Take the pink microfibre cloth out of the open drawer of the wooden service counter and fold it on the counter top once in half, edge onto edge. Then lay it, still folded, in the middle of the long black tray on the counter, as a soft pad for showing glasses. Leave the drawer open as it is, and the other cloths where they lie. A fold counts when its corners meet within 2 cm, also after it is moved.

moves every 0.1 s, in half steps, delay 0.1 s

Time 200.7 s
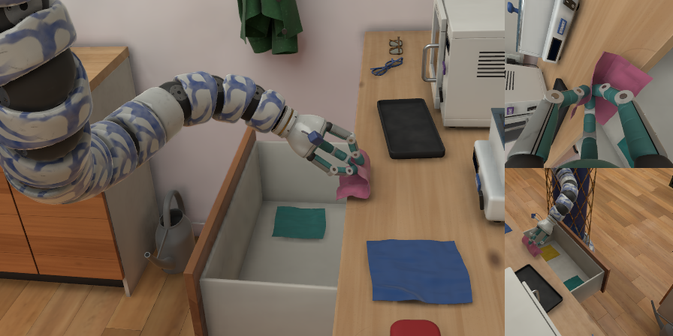C530 R536651510585552489449585512003t500493646i508507647m491507647e430616469

R492502500500500492500
hold
hold
hold
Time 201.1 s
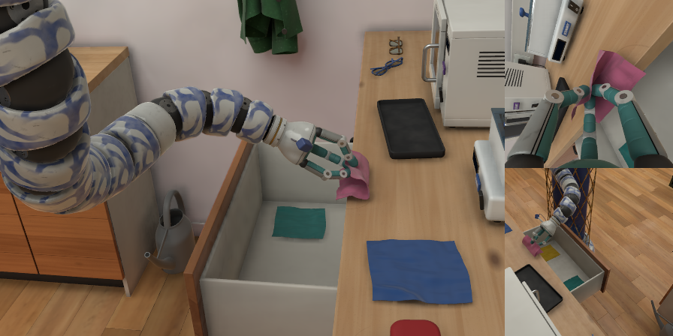C530 R535652510587547489454588512003t500493646i508507647m491507647e430618468

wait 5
R494504499500504502500
R492510498501510504500
R490512498501514506500
R490514498501514506500
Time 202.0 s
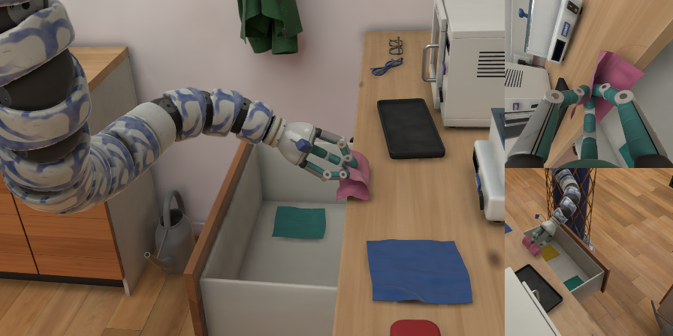C530 R534653510587548487453587513003t500493646i508507647m491507647e430617469

R490510498
R494504499500506502500
hold
hold
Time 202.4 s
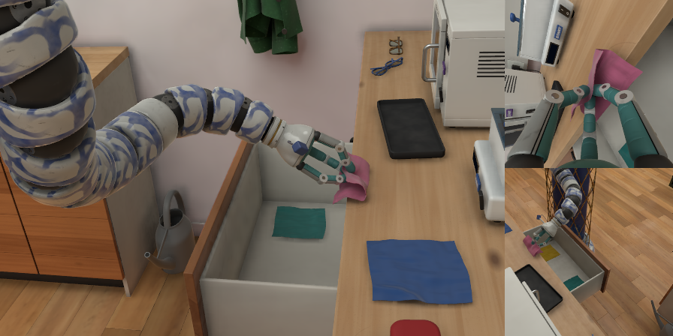C530 R533655510585550482452586516003t500493646i508507647m491507647e431616471

hold
hold
R502500498
R507504497500498500500
R509506498
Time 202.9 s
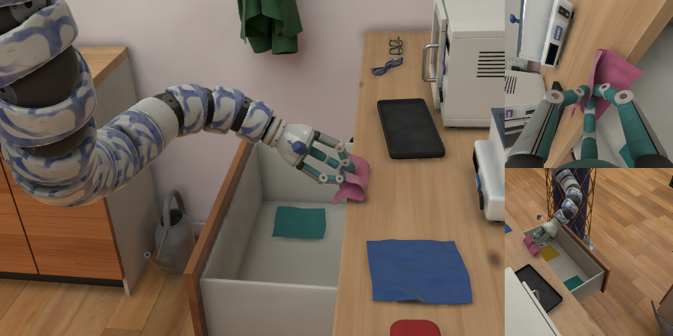C530 R534655510585550482452586516003t500493646i508507647m491507647e432616471

R511506498
hold
R504502499
hold
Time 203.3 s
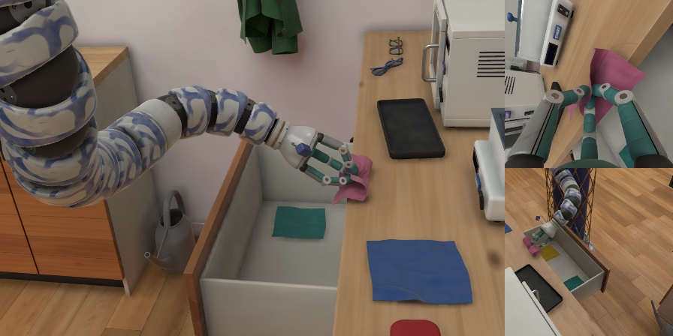C530 R535656509585550482452586516003t500493646i508507647m491507647e433617471

hold
hold
R496506501502498498500
R494512501502496498500
R496514499502494498500
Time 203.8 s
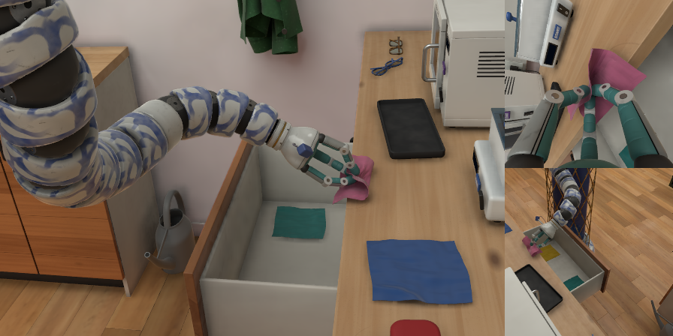C530 R536656509585550483452586516003t500493646i508507647m491507647e433618470

R498512498500490498500
R503504497500488500500
R505498495500488500500
R501490496
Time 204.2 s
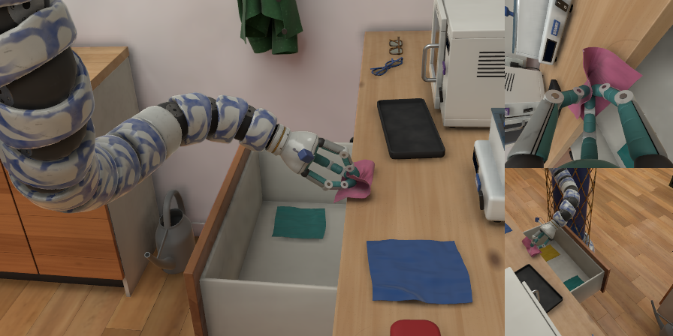C530 R536658509586550487452587514003t500493646i508506647m491507647e432619467

R496482499
R491476502500500500500
R491476504
R493480503
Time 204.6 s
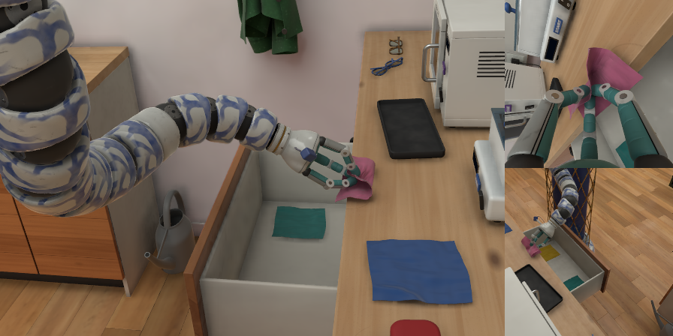C530 R535656509586550490451586513003t500493646i508507647m491507647e431618467

Re494492509
hold
hold
hold
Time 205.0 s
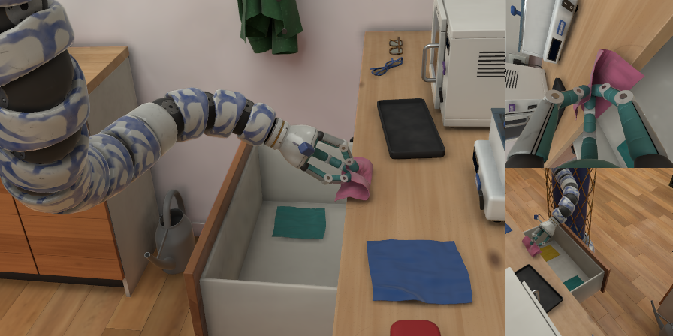C530 R535654509586550489451586513003t500493646i508507647m491507647e430617468

hold
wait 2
Rt500491501
Rt500490499
Rt500487501
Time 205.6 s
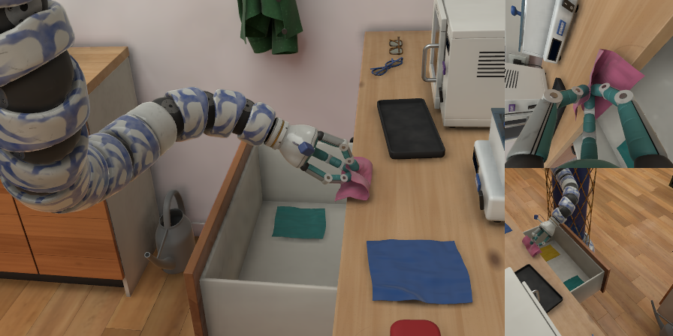C530 R535654509586550489451586513007t500487646i509505647m491506647e430617468

Rt500484502
Rt500482502
Rt500482501
Rt500482500
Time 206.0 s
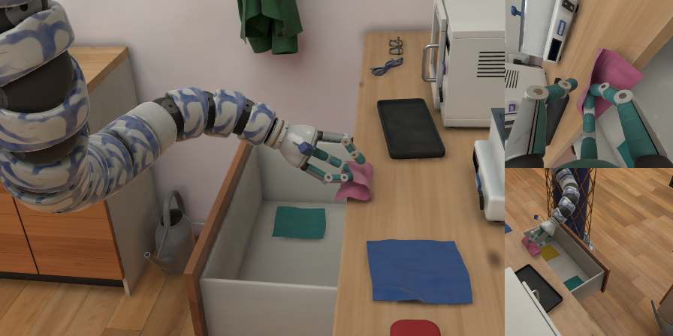C530 R535654509586550489451586513020t500466648i509505647m491505647e430617468

Rt500482499
hold
hold
hold
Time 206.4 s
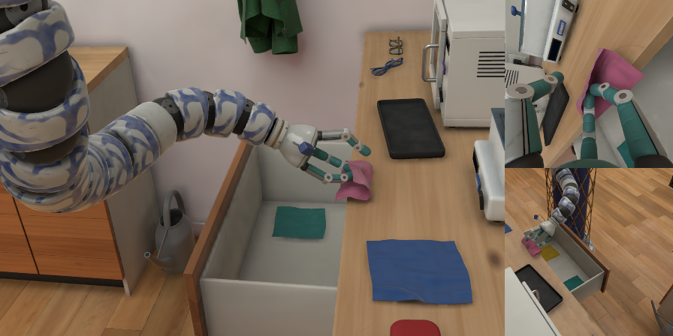C530 R535654509586550489451586513032t500448647i509505647m491505647e430617468

hold
R493504503
R487510503499502504500
R481514504499502506500
R478514506500502508500
R474512505500500510500
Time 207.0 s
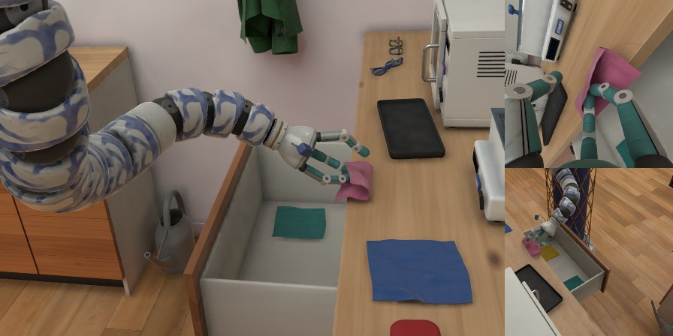C530 R534655510585551488450586513032t500448647i509505647m491505647e429617469

R472508506501500515500
R468506506501500516500
R468502506500500518500
R470498506500500520500
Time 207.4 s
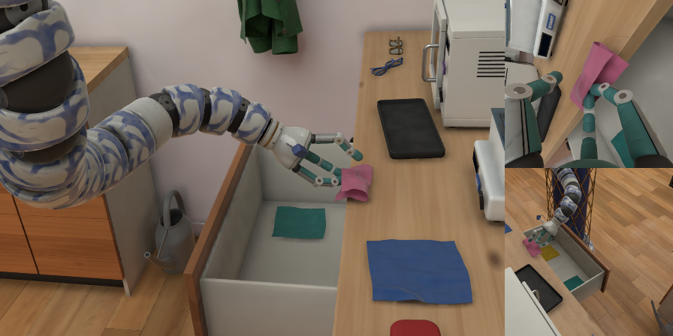C530 R529657511581557488444582513032t500448647i509505647m491505647e427614470

R474494505501500525500
R477492503500502529500
R476490505501502533500
R481490504500502529500
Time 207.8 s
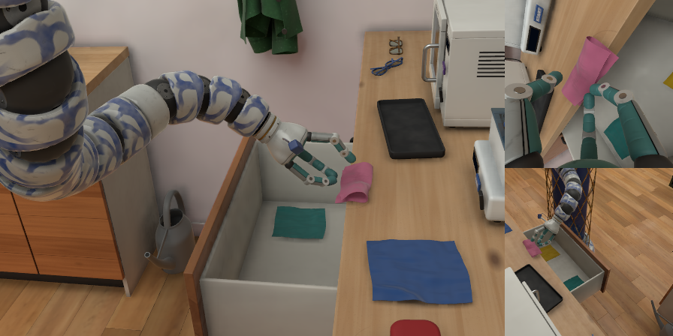C530 R525657511573567488434574514032t500448647i509505647m491505647e426608474

R485492505501502525500
hold
hold
R494498499
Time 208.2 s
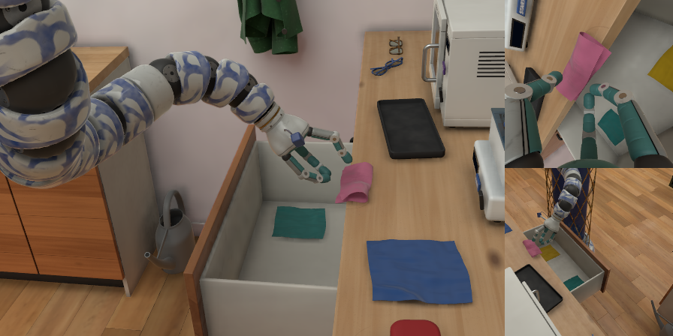C530 R523656512564576488426565514032t500448647i509505647m491505647e428603477

hold
hold
hold
R506514499498500498500
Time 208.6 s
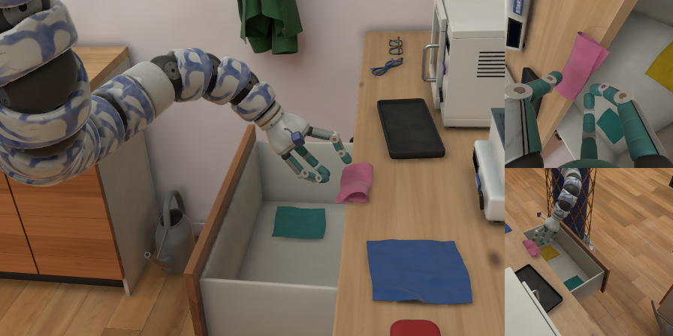C530 R523656512564576488425565514032t500448647i509505647m491505647e428603477

R513530499499500494500
R517546497
R517552496
R524542493
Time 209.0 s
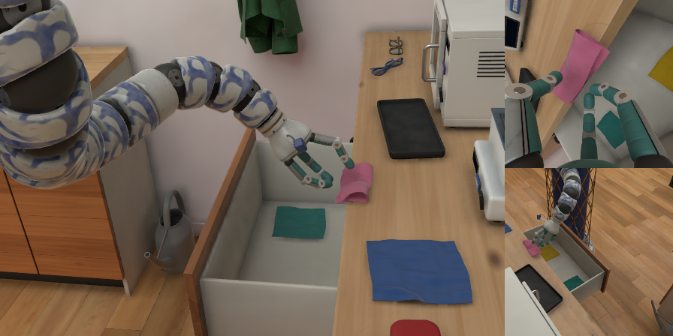C530 R525662512565575487427567514032t500448647i509505647m491505647e430607476

R530526492
R532508493
R532494493
R522480494
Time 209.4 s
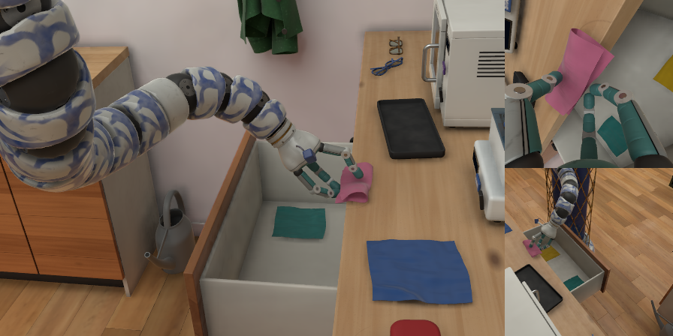C530 R530665511565574487427567514032t500448647i509505647m491505647e434609475

R513470497
R509466498e500480510
R509466498
R507474497
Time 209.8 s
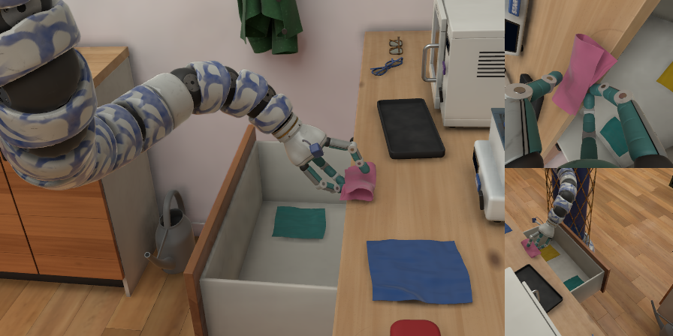C530 R532660510565575488427567514033t500448647i508506647m492506647e435606476

Rm500498499
Ri501497500m499496499
Rm499496499
Ri500499500m500499500
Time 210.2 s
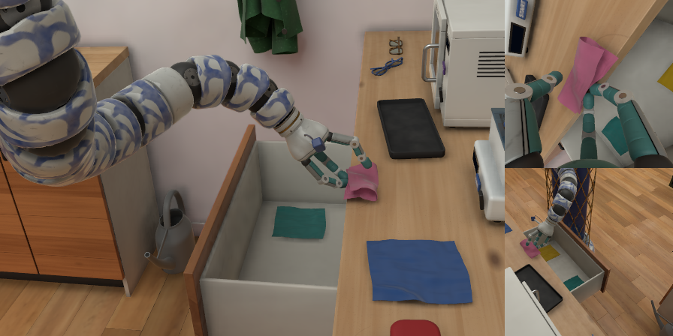C530 R533659510565575488427567514032t500448647i509504647m491503646e435605477

Ri499501500m500501500
hold
Rm500501500
hold
R496498501
R493500505499500504500
R489502506500498508500
R485508505503498517500
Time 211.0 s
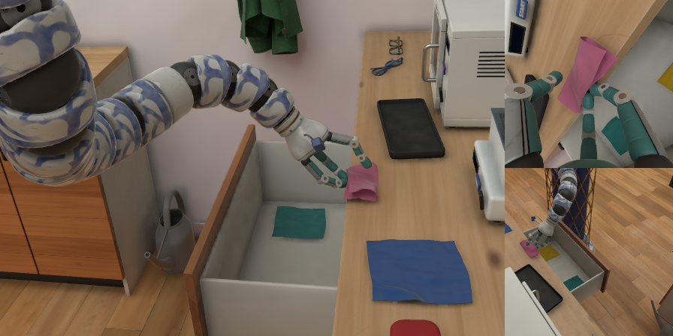C530 R532659510564575487426566514032t500448647i508505647m491504646e435605477

R483516504505500524500
R485524503506500528500
R487526501505500526500
R490526500504500521500
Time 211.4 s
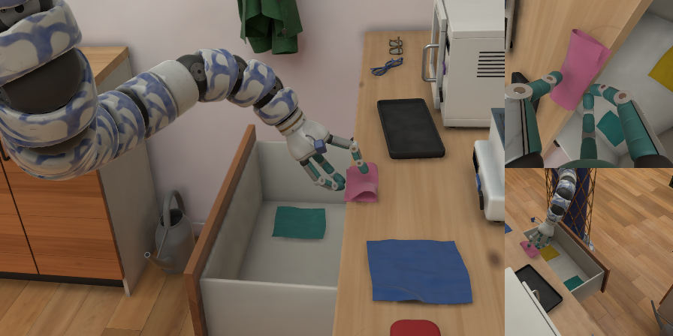C530 R530662511555583490418556515032t500448647i508505647m491504646e438602479

R492522498
R496516499500500508500
R498510500501500504500
R498506502
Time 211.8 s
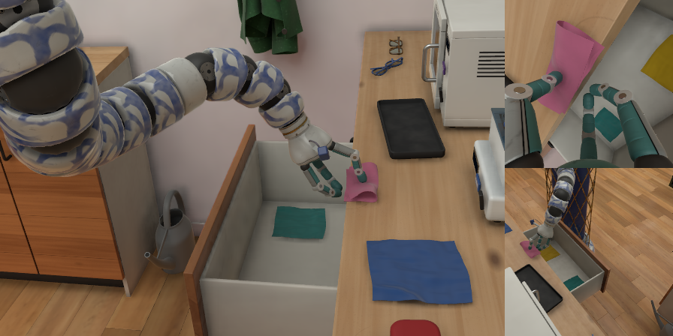C530 R529665511550586490415551516032t500448647i508505647m491504646e440602479

R496502501
R491500502
R487500501
R483500503
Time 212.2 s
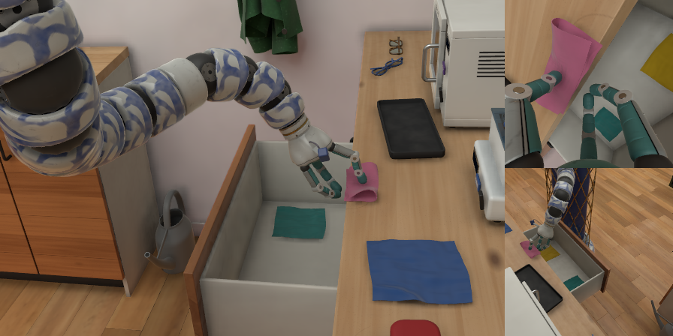C530 R529666511549586490415550516033t500447647i508505647m491504646e440602479

R481500502
R483500503
R487500501
hold
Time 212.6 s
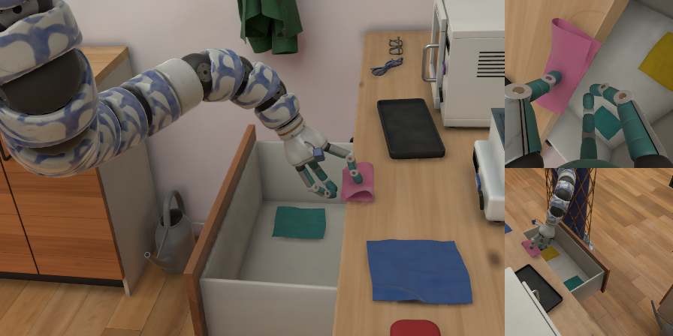C530 R526666512549586490415550516033t500446647i508505647m491504646e438602479

R494500501
hold
hold
hold
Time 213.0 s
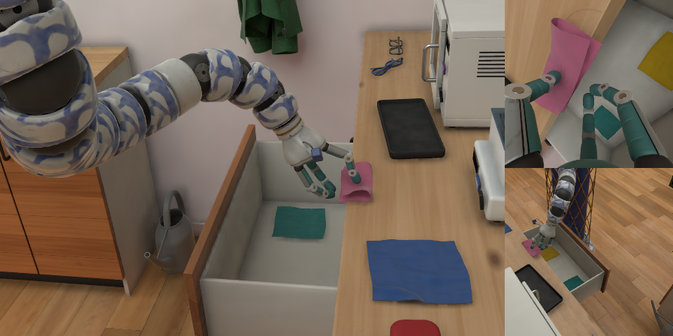C530 R526666512549586490415550516033t500446647i508505647m491504646e438602479

R494498499
R492498500
R492498500
R494498501500502498500
R496502501497502485500
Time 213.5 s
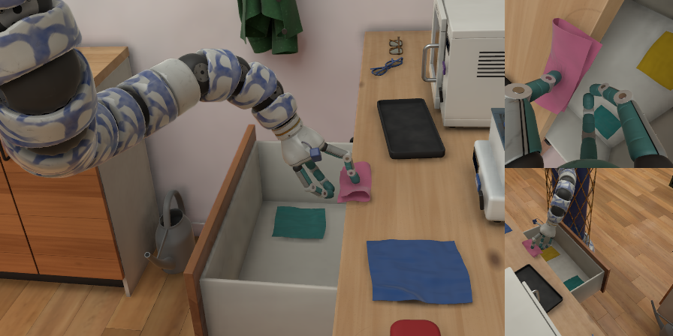C530 R525666512549586490415550516033t500446647i508505647m491504646e437602479

R496506499494502470500
R496508499491500457500
R498508498490500451500
R502506500490498451500
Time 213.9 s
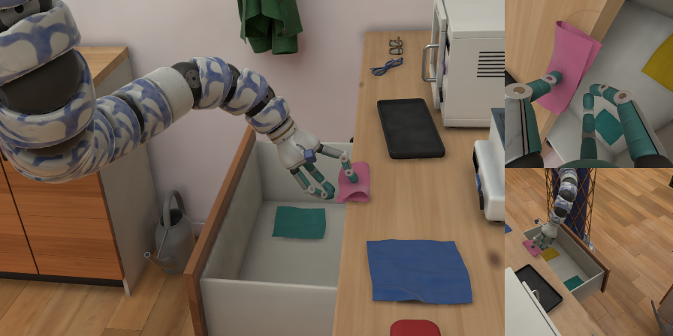C530 R525666512561578487423562515032t500448647i508505647m491504646e432608476

R508504500492498453500
R517500497494498462500
R523498497496500472500
R526498495498500489500
